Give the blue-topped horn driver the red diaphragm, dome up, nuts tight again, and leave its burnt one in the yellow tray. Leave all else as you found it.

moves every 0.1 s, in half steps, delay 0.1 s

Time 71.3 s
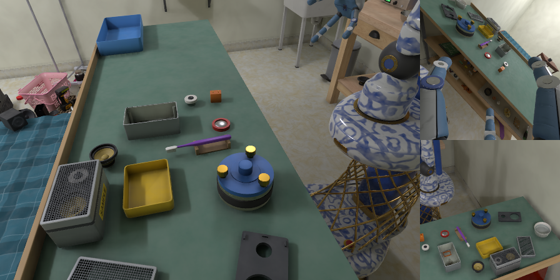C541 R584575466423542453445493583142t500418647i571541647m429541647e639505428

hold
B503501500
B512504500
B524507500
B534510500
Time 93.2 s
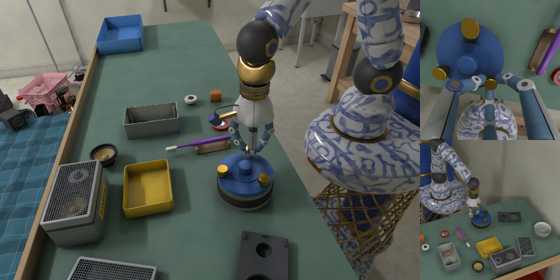C541 R519611372501600500488500599019t500484646i516510647m484508647e575510416

R498496500500384502500
R498496500498384502500
R498494500498384502500e485508526
R498494498500384502500
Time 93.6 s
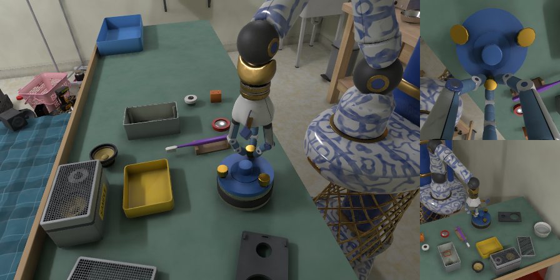C541 R520611372500600500416500555019t500484646i515510647m484508647e572512422

R498494498500384502500e475514535
R498494498498384502500m519493490
R498494498498384502500
R498494498500384502500e468528542
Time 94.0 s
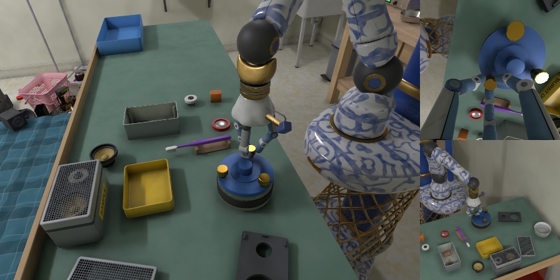C541 R519611372500600500404500472019t500483647i515509647m484508647e567515429

R500494498500384502500
R500494498498384502500
R500494498498384502500e458540545
R500494498500384502500
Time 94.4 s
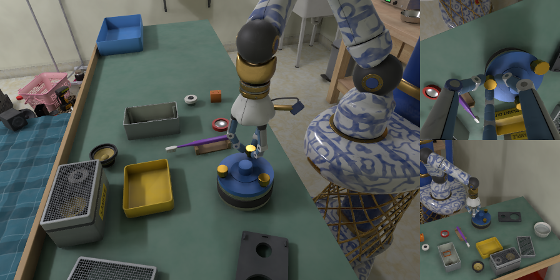C541 R519611372500600500458500409019t500483647i516509647m485508647e559523439

R502494498500382502500
R502494498500384502500e459550533
R502494498500384500500
R502492498500384500500
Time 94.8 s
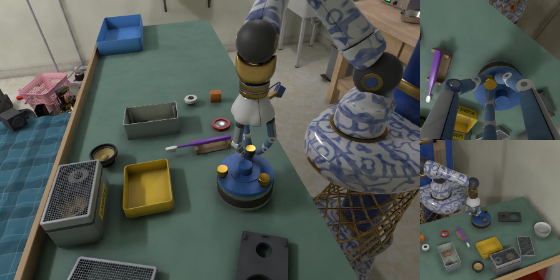C541 R519611372500600500542500409019t500483647i516509647m485508647e550533446

R502494500498382502500e465552524
R504494501498382502500
R504494501500384502500
R504494501500392502500e472548511
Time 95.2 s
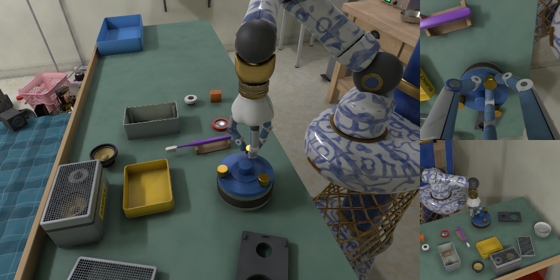C541 R519611372500600500596500474019t500483647i516509647m485508647e543544450

R504494502500432500500
R502494502500476500500
R504494501500496500500
hold
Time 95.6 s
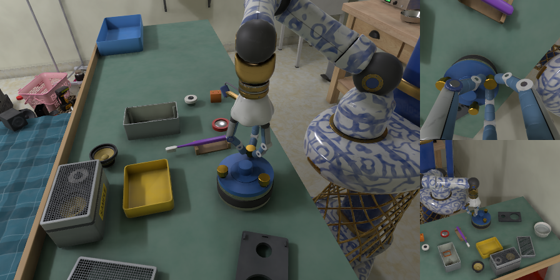C541 R519611372500600500599500514019t500483647i516509647m485508647e541548451

Rt500510495i488493493m513495493
R502496502500502500500t500504498i496497498m505498498
R502498502500506500500t500499500i500501500m499500500
R502496502502514500500t500499500i501501500m499501500
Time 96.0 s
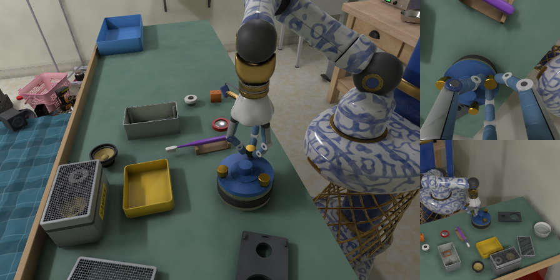C541 R519611372500600499599500513021t500482647i517509647m484508647e541548451

R502494500502526498500t500498500i502501500m499501500
R502496500500560498500t500498500i502501500m499501500
R500498500500596498500t500496500i504502500m496502500e525462493
R500500500500612498500m497502499
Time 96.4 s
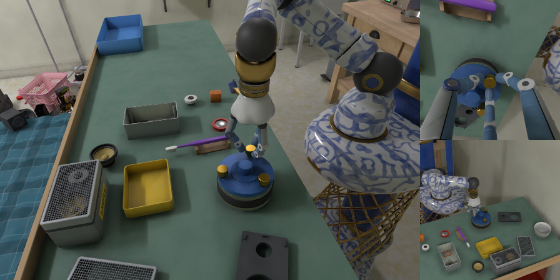C541 R519610372500600500595500470027t500479647i519510647m482510647e544542449

R500500500500614498500i502501499
R500498500502614498500e533450480
R500498500502616498500
R500500498500616498500
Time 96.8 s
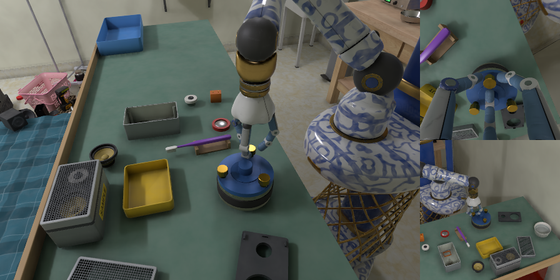C541 R519610372500600500541500409031t500476647i521511646m480511646e551531445

R500498498500614498500e538454471
R500498500500614498500
R500500500500614498500
R500498500500614498500e537462462
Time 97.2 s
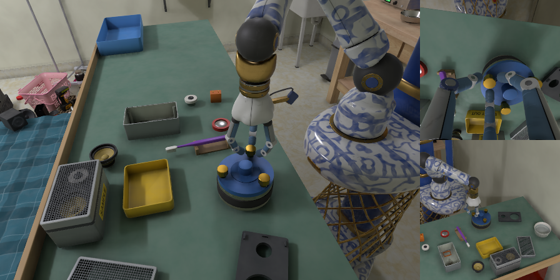C541 R519610372500600500458500409031t500476647i521511646m480511646e560521437

R500498500500614498500
R500500500500614498500e535470460
R500500500500614498500
R500500500500614498500
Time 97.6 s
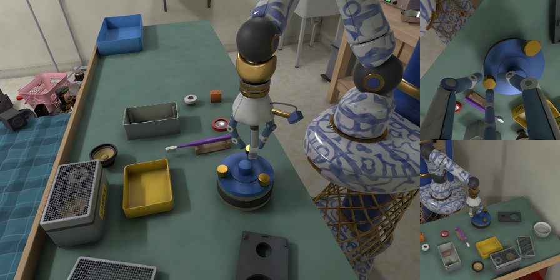C541 R519610372500600500404500472031t500476647i521511646m480511646e568515428

R500498500500614498500e527482463
R500498500502614498500
R498500502502614498500
R500500500500614500500e515492476
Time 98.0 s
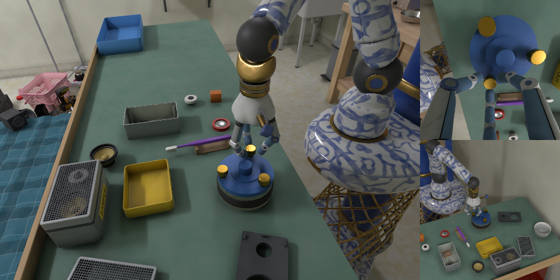C541 R519610372501600500416500554031t500476647i521511646m480511646e573511420

R500500500500614500500
R500500500500616498500
R500500498500616498500
R500500500500614498500
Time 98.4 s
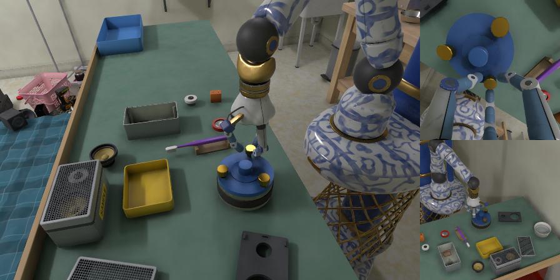C541 R519610372500600500486500599031t500476647i521511646m480511646e576510416

R500502502500614498500e506498489
R500502500502614498500
R500502500502606498500
R502502498500568500500
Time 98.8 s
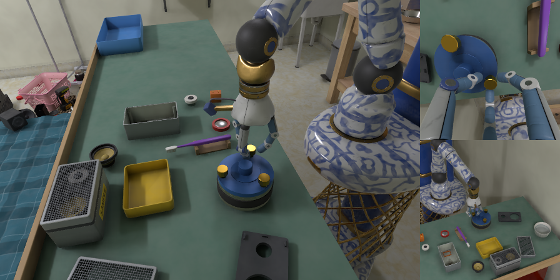C541 R519610372500600500564500577031t500476647i521511646m480511646e577510413

hold
R500500502
hold
Rt500504499i498500500m502499500
Rt500506499i496498500m504498500
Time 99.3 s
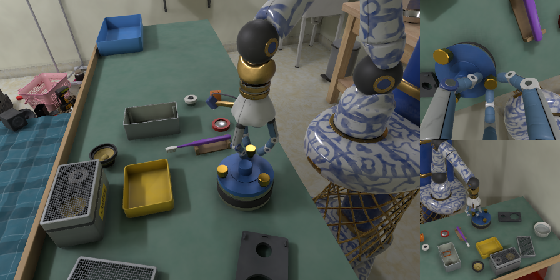C541 R519611372500600500572500570030t500477647i520511646m480511646e578509413

hold
R500500500500498500500t500505500i496498500m504498500
R500500500500496500500t500504500i501500500m504498500
R500500500500494500500t500499500m502499500
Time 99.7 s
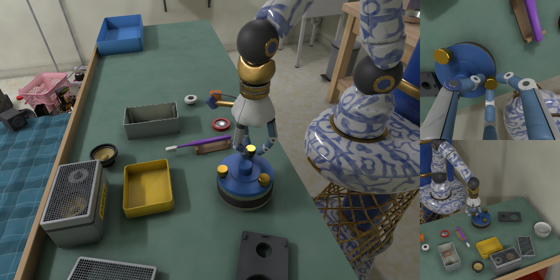C541 R519611372500600500571500571022t500482647i518510647m483509647e578509413

R500500500500486500500t500504498i493496497m506497497
R500500500500448500500t500508496i487493494m510494494
R500498500500408502500i489494495e492502515
R500498500500388502500t500508496i489493495m511495494
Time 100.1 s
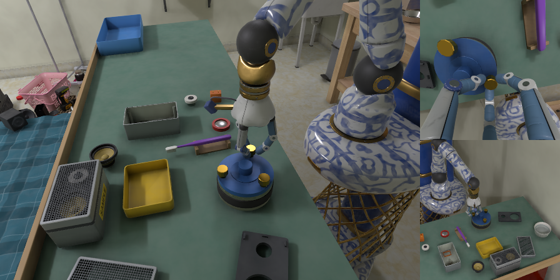C541 R519611372500600500540500592020t500484646i516511646m484508646e577510414

R500496500500384502500t500509496i488491494m514495493
R500496500500384502500t500510495i487490493m516495492
R498496500500384502500t500511494i486489492m517494491e489506521
R498496500500384502500
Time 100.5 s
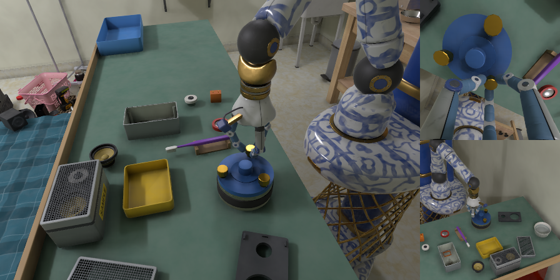C541 R520611372500600500456500590019t500484646i516510646m484507646e575510418

R498496500498384502500t500511495
R498496500498384502500i487489492m518495491e482508530
R498494500500384502500
R498494498500384502500
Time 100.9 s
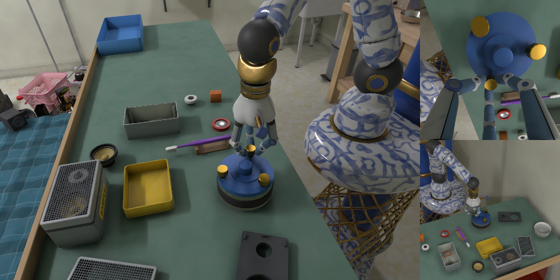C541 R520611372500600500403500526019t500483646i516509646m484507646e571512423

R498494498500384502500e473520539
R498494498498384502500
R498494498498384502500
R498494498500384502500e462530544
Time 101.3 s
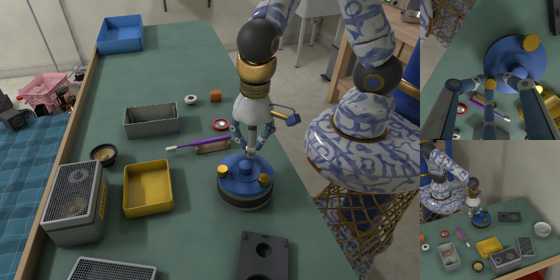C541 R519611372500600500418500443019t500483646i516509646m484507646e565517432

R501494496500384502500
R501494496498384502500
R500494498498384502500e460546541
R502494498500382502500
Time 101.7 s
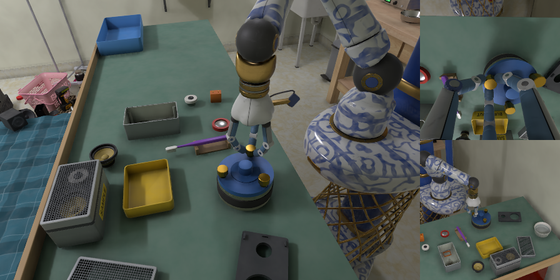C541 R519611372500600500490500401019t500483646i517508646m484507646e557525441

R502494498500384502500
R502494498500384502500e458550529
R504494499500384502500
R504494499500384502500
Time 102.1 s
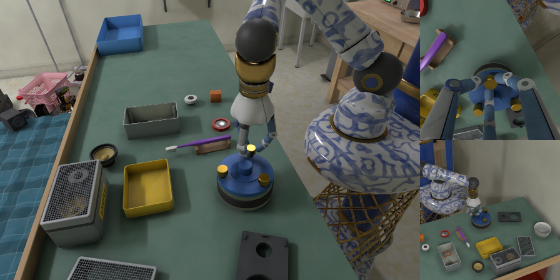C541 R519610372500600500569500427019t500483646i517508646m484507646e548536447

R504494501500384500500e465554518
R504494501500382500500
R504494501498390502500
R504494501498432502500
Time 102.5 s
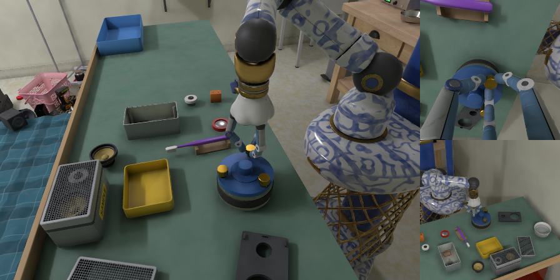C541 R519610372500600500600500503019t500483646i517508646m484507646e542546450

R504494502500474500500
hold
Rt499513494i486492493m517496492
Rt500510495i489494494m513496494
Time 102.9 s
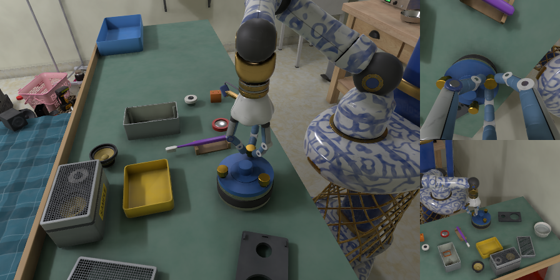C541 R519610372500600500599500515019t500483646i517508646m484507646e541548451

R504498502500504500500t500503498i496498498m505499498
R504500502500506500500t500499500i501500500m499500500
R504498502502514498500t500499500m499501500e500498498
R502496500502526498500t500499500i502501500m499501500
R502498500500558498500t500499500i502502500m499502500
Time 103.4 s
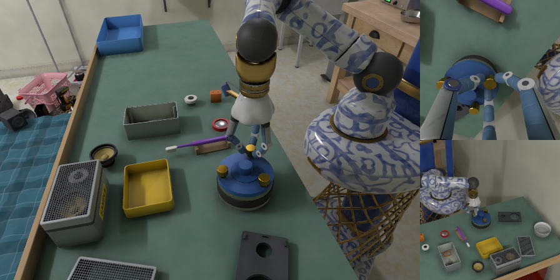C541 R519610372500600500600500508023t500480647i518508646m482508647e541547450

R502498500500590498500t500498500i503502500m498502500e523462493
R500498500502606498500t500497500i501501500
R500500500502608498500t500498499
R500500500500608498500e533454482
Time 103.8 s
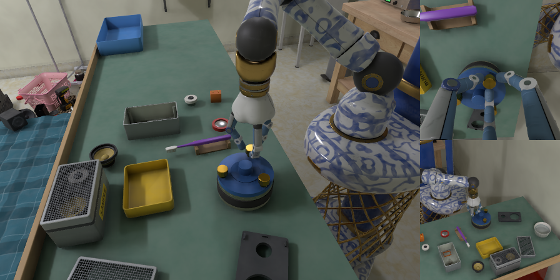C541 R519610372500600500584500445028t500478647i520510646m480510647e547537447

R500498500500608498500t500499500i500501500m500501500
R500498500500608498500e533456476
R500498498500608498500m500501500
R500498500500606498500i500501500
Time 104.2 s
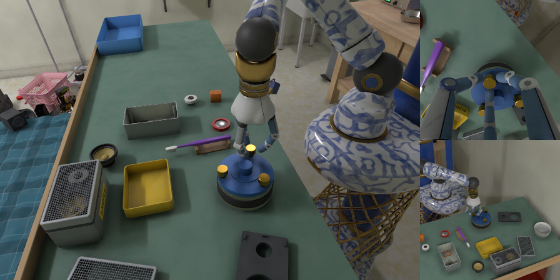C541 R519610372500600500518500402030t500477647i520511646m480511647e555527442

R500498500500606498500e535460466
R500500498500608498500
R500500498500608498500e535466462
R500498500502608498500
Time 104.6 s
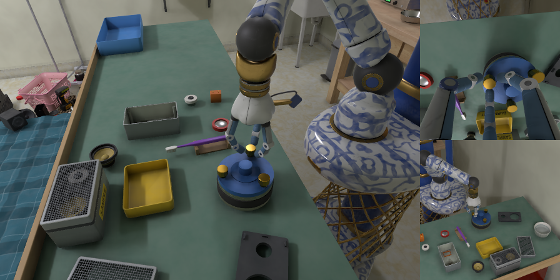C541 R519610372500600500442500418030t500477647i520511646m480511647e563519435

R500498502502606498500e533472462
R498500500500606500500
R498500500500608500500
R500500500500608498500e524484467
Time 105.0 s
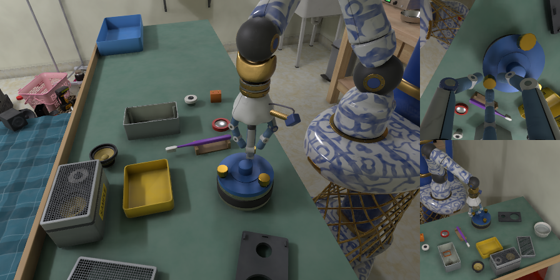C541 R519610372500600500401500485030t500477647i520511646m480511647e570513426

R500500500500606498500m500501500
R500502500500606498500
R500502500500600498500e513492477
R500502500500564500500
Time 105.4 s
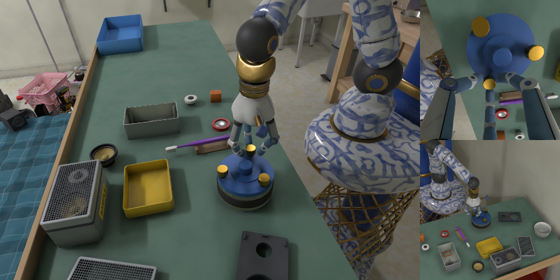C541 R519610372500600500420500560030t500477647i520511646m480512647e573511420

hold
hold
R500498500500500500500
hold
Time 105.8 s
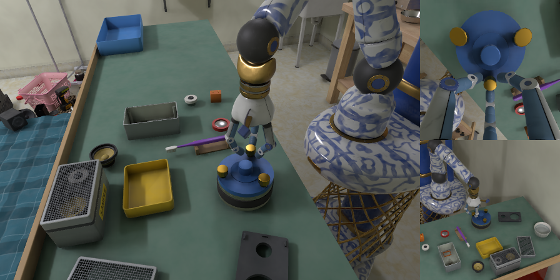C541 R519610372500600500433500574030t500477647i520511646m480512647e574511419

Rt500503500i498499500m502498500
R500500500500498500500t500505500i496498500m504497500
Rt500505500m504497500
R500500500500498500500t500505500i496498500m501500500
R500500500500496500500t500505500i496498500
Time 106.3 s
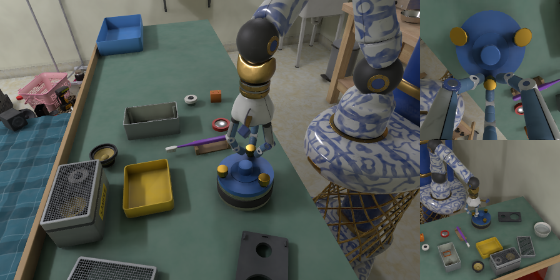C541 R519610372500600500432500573023t500481647i517510646m482510647e574511419

R500500500500494500500t500500499i496498500
R500500500500488500500t500503498i497498498m506496497
R500500502500452500500t500508496i492494495m512493494
R500498500500412502500t500510496i490493494m514492494e485508524
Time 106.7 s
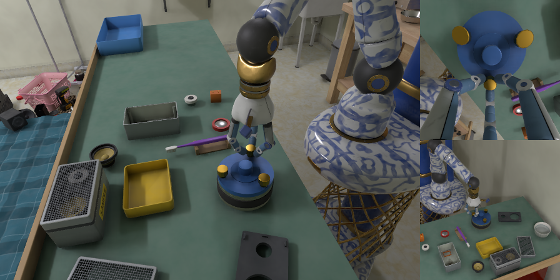C541 R519610372500600500425500567021t500482646i515509647m482510647e573511420

R500498500500394502500t500510496i489493494
R500498500500390502500t500511495i488492493m515493493
R500496500500390502500t500513494i486491492m516492492e475518535
R500496500500392502500m517492491
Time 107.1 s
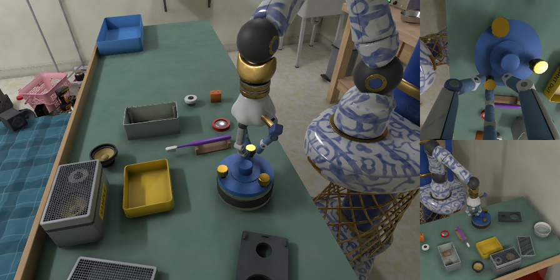C541 R519610372500600500400500495019t500483646i514509646m483509647e569514427

R498496500498392502500
R500496500500390502500e466530544
R498496500500390502500
R498496500500390500500
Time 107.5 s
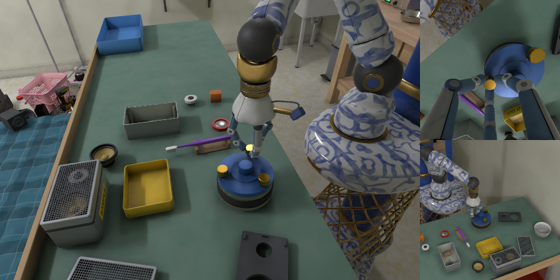C541 R520610372500600500435500424019t500483646i514509646m484509646e562520436

R500496500500392502500
R500494500498392502500e461542537
R500494500498390502500
R500494498500390502500
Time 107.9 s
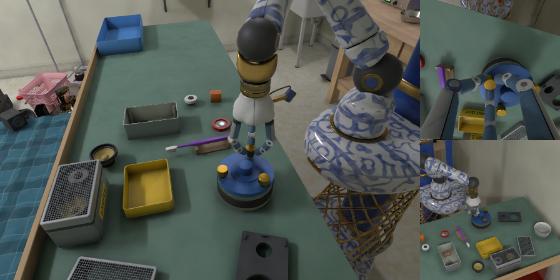C541 R519610372500600500510500401019t500483646i515509646m484509647e554529444

R500494498500390502500i485490491e463548523
R500494498500390502500
R500494500498392502500
R502494498500392502500e468550516
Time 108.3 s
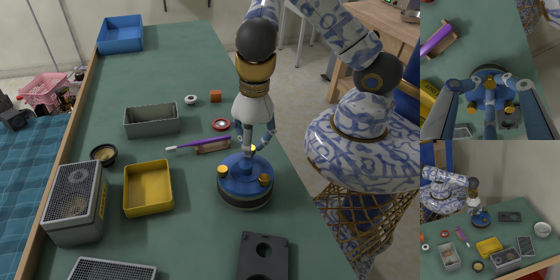C541 R519610372500600500580500440019t500483646i515508646m484509647e546539449

R502496500500390502500
R500500500500398500500
R502500500500436500500
hold
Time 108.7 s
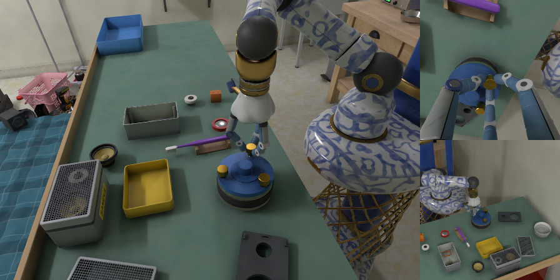C541 R519609372500600500600500510019t500483646i515508646m484509646e541548450

R500500500500496500500
hold
hold
R503494506500528500500
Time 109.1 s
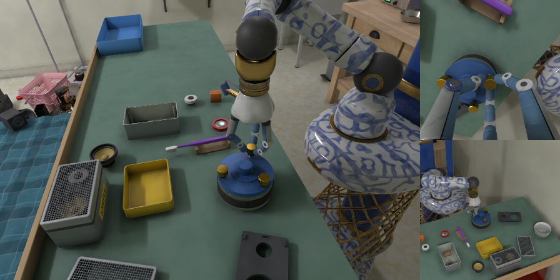C541 R519609372500600500599500515019t500483646i515508646m484509646e541548450

R506490517500556500500e523476511
R512492530500576500500e536468521
R513496538500590498500m515490492e547460524
R514498544500596498500e555456523
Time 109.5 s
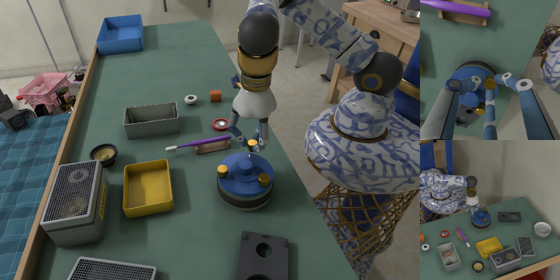C541 R521608376500600500596500472019t500483646i515508646m484509646e548541455

R514498544502598498500e560456520
R515500542500598498500
R515502538500596498500
R512506534500596498500
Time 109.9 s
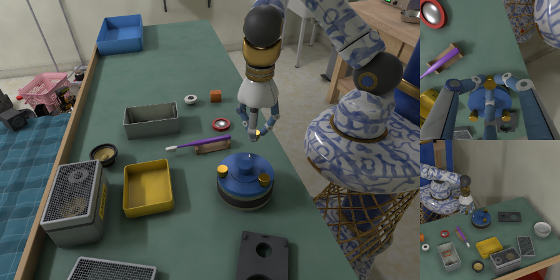C541 R524608386499600500552500415019t500483646i515508646m484509646e562531458

R510514530501598496500
R507520523500598498500e543462481
R506526519500596498500
R503534510500596498500
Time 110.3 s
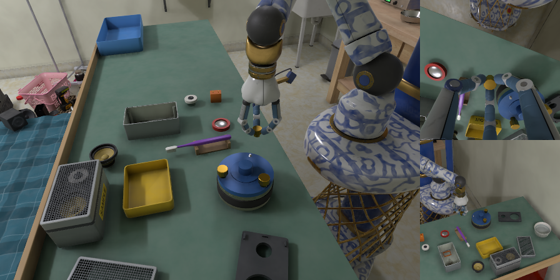C541 R526612391500600500483500402019t500483646i515508646m484509646e572523454

R501540504500596498500
R500540500500592498500
R500536500500582498500e502480456
R500530500500556500500e496490471
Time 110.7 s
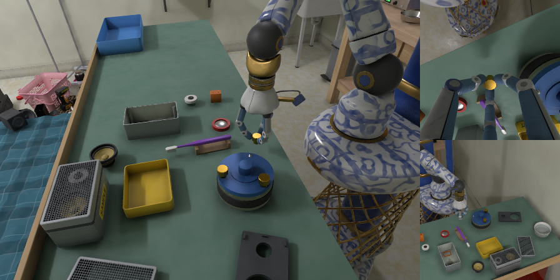C541 R527621393500600500424500435019t500483646i515508646m484509646e574516443

R500524500500530500500e492498485
R500520500500514500500e489502493
R500520500
R500512500
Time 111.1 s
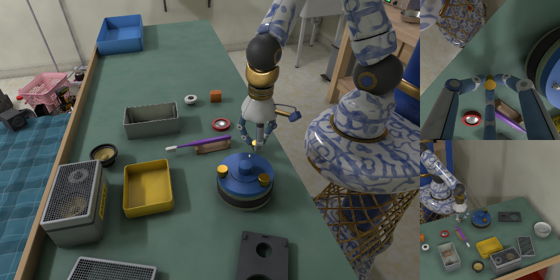C541 R527626393500600500411500454019t500483646i515508646m484509646e571516441

hold
hold
R500502500
R500504500
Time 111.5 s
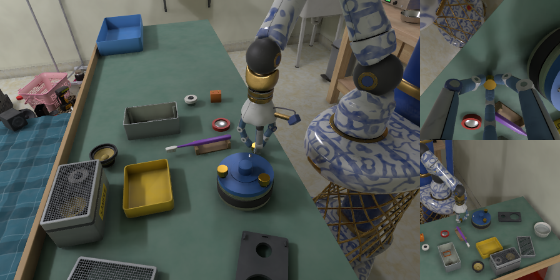C541 R527627393500600500412500453019t500483646i515508646m484509646e571516441

R500500500
hold
hold
hold
